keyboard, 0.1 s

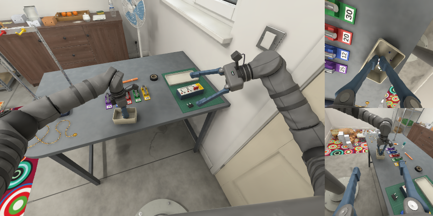R 139 366 425, -89 46 5, -9 -28 96, 124. L -208 597 470, 0 100 1, 47 1 -88, 3. Camera 624, 0 75 66, 100 0 0

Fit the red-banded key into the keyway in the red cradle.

L> r11 i1 q4 l1 x1
